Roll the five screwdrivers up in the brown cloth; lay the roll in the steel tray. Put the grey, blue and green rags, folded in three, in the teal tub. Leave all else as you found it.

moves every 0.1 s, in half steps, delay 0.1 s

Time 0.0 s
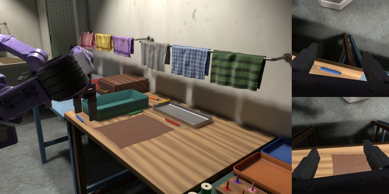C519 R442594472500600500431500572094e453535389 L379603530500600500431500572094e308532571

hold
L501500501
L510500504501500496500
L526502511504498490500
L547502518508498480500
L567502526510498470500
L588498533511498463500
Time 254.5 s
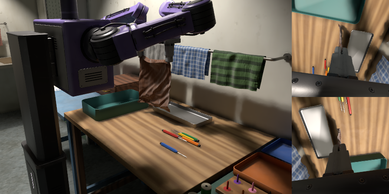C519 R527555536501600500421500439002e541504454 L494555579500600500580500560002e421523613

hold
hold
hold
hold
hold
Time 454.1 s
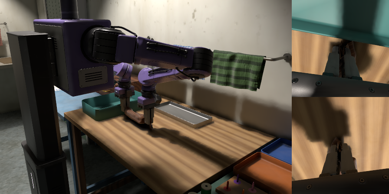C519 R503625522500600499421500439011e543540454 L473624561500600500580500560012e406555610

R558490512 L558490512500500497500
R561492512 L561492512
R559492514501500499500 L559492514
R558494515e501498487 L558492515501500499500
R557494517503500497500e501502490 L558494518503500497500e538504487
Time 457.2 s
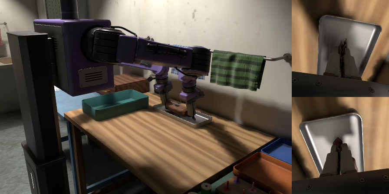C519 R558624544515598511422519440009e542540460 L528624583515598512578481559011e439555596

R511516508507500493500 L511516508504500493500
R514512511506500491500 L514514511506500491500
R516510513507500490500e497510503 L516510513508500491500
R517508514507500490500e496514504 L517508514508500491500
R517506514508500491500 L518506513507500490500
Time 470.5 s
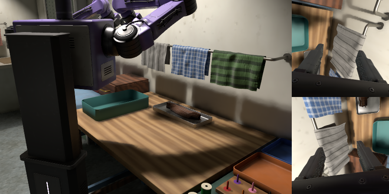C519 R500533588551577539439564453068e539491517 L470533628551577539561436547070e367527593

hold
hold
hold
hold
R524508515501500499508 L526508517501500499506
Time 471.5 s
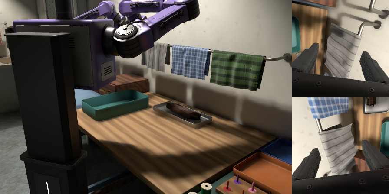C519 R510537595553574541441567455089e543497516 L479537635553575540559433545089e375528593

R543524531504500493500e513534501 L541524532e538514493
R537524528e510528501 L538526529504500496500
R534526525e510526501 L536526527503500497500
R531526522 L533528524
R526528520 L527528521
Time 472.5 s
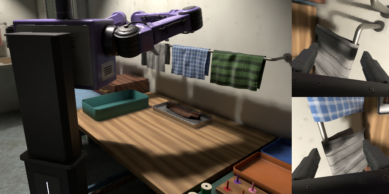C519 R524548606556571542443570457092e546507517 L494547645556571543557430543092e389531590

hold
hold
R507508504 L509510506
R514516511 L517520514
R520524514 L523530517
R521526515 L527530518
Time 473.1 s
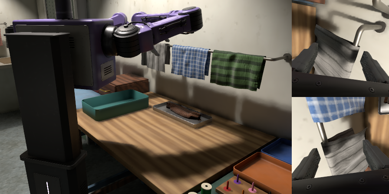C519 R525549607556571542444570457092e546508517 L495549647556571543557429543092e390531589

R521526515 L526530517e531508486
R521524515 L524528518e537510483
R520524514 L521530518e538506484
R518524515 L524530518
R518524515 L524530518
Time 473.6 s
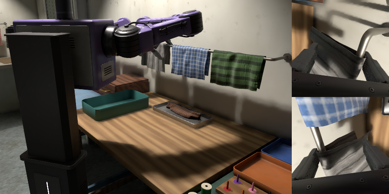C519 R531555610556571542443570457092e547512518 L502557651556571542557430543092e400532585

R517522514 L523528517
R513516510 L514518511
hold
hold
R499498499501500499497 L497498500500500500497
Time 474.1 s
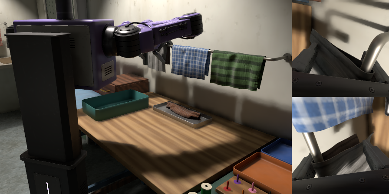C519 R533559612556571542443570457092e547513518 L505561654556571543557430543092e405531582

hold
R500500500500500500497 L500500500500500500497
R500500500
R500500500500500500497 L500500500500500500497
hold
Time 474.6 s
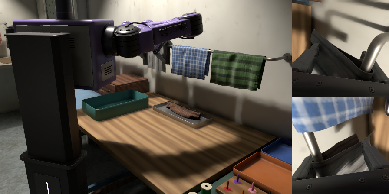C519 R533559612556571542444571457083e547513518 L505561654556571543557430543084e405531582

R499500499500500500497 L500500500500500500497
hold
R500500500500500500497 L500500500500500500497
hold
R500498500500500500497 L499498499500500500497
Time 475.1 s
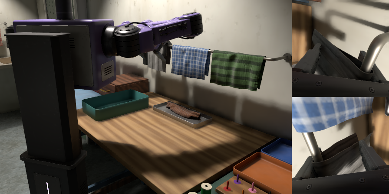C519 R533559612556571542444571457077e547513518 L505561654556571543557430543078e406531582

hold
R499500499500500500497 L500500500500500500497
R500500500
R499502499500500500497 L500500500500500500497
L499500499
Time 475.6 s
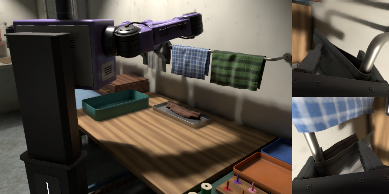C519 R534558613556571543444571457070e547513518 L505561654556571542557430543070e406531582

R496502499500500500497 L499502499501500499497
hold
hold
hold
hold
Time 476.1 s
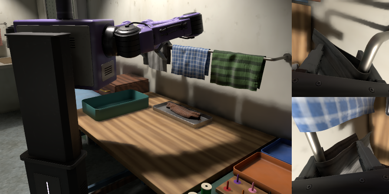C519 R534558613556571542443570457068e547513518 L505561654556571543557430543068e406531582

hold
R493500496 L493498496
R490496493 L490494493
R487492490 L486490492
R484490490e501502499 L482488490
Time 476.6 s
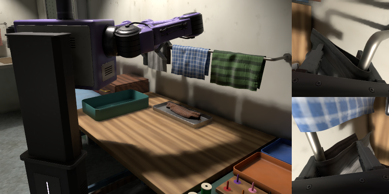C519 R534558612556571542443570457067e547512518 L505560653556571542557430543068e405531583

R484490490 L483486489
R484490490 L482486490
R484492490 L484488490
R484490490 L482488490
R486490489 L483488489
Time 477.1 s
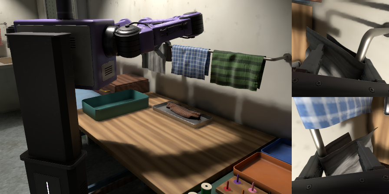C519 R532555611556571542443570457068e547512518 L502557651556571543557429542068e400532585

R486490489 L483488489
R486492489 L483488489e483508509
R486492492 L483488489
R486492492 L482488490
R486492492500500500497 L483490492
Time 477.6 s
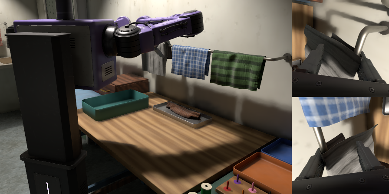C519 R529553609556571543444571457067e547511518 L499553649556571543556429542067e395532587

R491494494500500500496 L489494494500500500497
hold
hold
hold
R494502497
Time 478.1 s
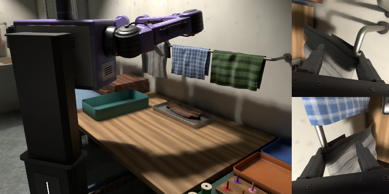C519 R529552609556571543444571457064e547510517 L498552649557570543556429542065e394532588

hold
hold
hold
hold
hold
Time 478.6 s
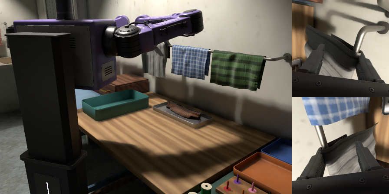C519 R529552609556571543444571457064e547510517 L498552649557570543556429542065e394532588

hold
hold
hold
hold
hold
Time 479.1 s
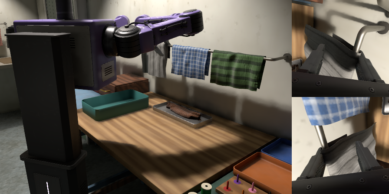C519 R529552609556571543444571457064e547510517 L498552649557570543556429542065e394532588

hold
hold
hold
hold
hold
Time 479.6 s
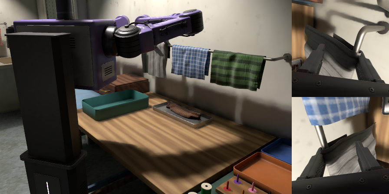C519 R529552609556571543444571457064e547510517 L498552649557570543556429542065e394532588

hold
hold
hold
hold
hold
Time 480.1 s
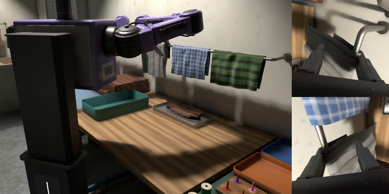C519 R529552609556571543444571457064e547510517 L498552649557570543556429542065e394532588

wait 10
R496500499500500500497 L499498499499500501497
R500498500 L500496500
R501496501 L501494501499500501497
R501494501499500501497 L503492503
R501494501 L503494503500500500497
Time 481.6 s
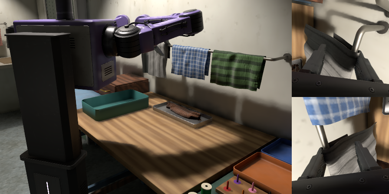C519 R529551609557570543444571457059e547510517 L499551649556571543557430543060e395531587

R501496501500500500497
L501500501500500500497
R500500500500500500497
L500500500500500500497
R499502499500500500497
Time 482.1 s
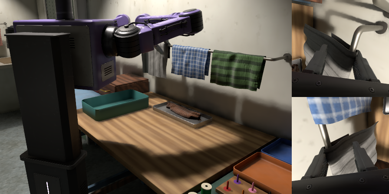C519 R529551609556571543444571457053e547510517 L499551649556571543557430543054e396531587

L499500499500500500497
R499502499500500500497
L497502497500500500497
R497504497499500501497
R499498499500500500500 L499498499500500500497
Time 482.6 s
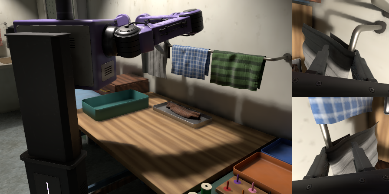C519 R530550610557570543444571457048e547510517 L500551650556571543557429542047e396530587

R497500497500500500497
L497500497500500500497
R496502499500500500497
L494502497500500500497
R494502497499500501497
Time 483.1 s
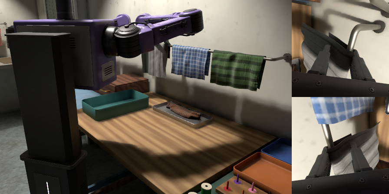C519 R530550610557570543445572457042e547510517 L500550650557570543556429542043e396530587

L494504497
R493504496499500501497
hold
hold
R494502497499500501506 L496502499499500501503
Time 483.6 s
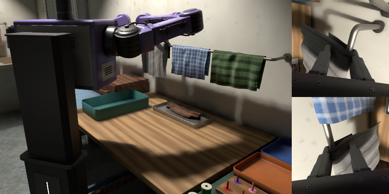C519 R531550610557570543445572458039e547509517 L500550650557570543556428542041e396530587

R496500499499500501497 L499498501499500501497
R497498500 L500496503
R499498501 L501492504
R500496503499500501497 L501494504499500501497
R501494504 L503492506
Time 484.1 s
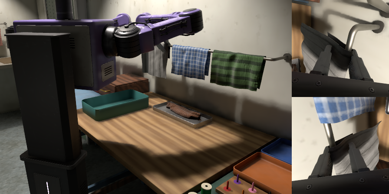C519 R531549610557570543444571457034e547509517 L500549650557570543556429542036e397529587

R503494506499500501497 L504492504499500501497
R504492504 L504492504
R503494503500500503497 L503494503500500500497
hold
R500500500500500500497 L500498500500500500497
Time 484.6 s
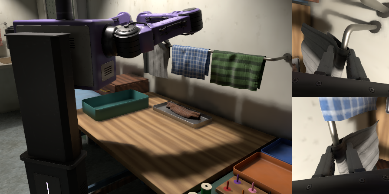C519 R531548611556571543443570457028e546509518 L501548651556571542557430543030e400527585

R500500500 L500500500
R500500500500500500497 L500500500500500500497
hold
R500500500500500500497 L500500500500500500497
hold
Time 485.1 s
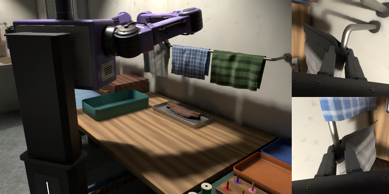C519 R532548611556571543443570457019e546509517 L501548651556571542557430543021e400527585

R499502499500500500497 L500500500500500500497
hold
R499502499500500500497 L499502499500500500497
hold
L499502499500500500497
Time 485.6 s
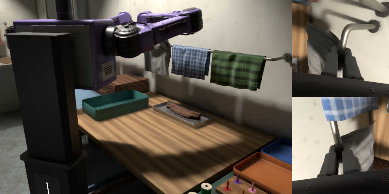C519 R532547612556571543444571457015e546509517 L501547651556571542557430543016e401527585

hold
hold
hold
hold
hold
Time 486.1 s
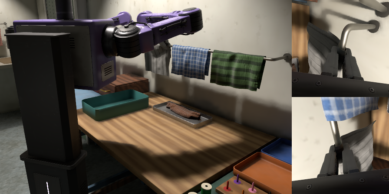C519 R532547612556571543444571457015e546509517 L501547651556571542556429543015e400527585

hold
hold
hold
hold
hold
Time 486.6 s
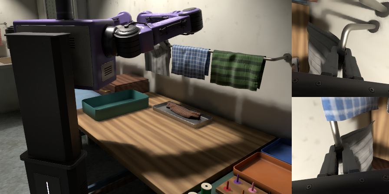C519 R532547612556571543444571457015e546509517 L501547651556571542556429543015e400527585

hold
R494502497 L494502497
R493500496 L493498496
R490496493 L491496494
R489494492 L490494493
R489494492 L489492492
R489494492 L489492492
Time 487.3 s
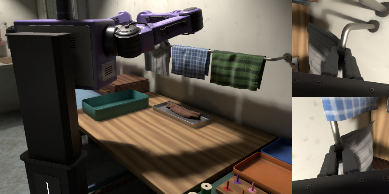C519 R531547611556571543444571457015e546508517 L501547651556571542557429543015e399527586

R489494492 L490492493
R486494492 L490494493
R486492492 L489492492
R486492492 L487492493
R486492492499500501500 L487492493
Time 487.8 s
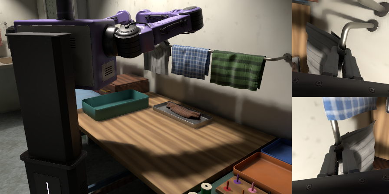C519 R530545610556571543444571457015e546507517 L500546650556571542557429543015e397527587

R487494490 L487492493
R487494493 L487492493
R487496493499500501497 L487494493
R490496496 L491496494499498501497
R494496497500500500497 L494496497
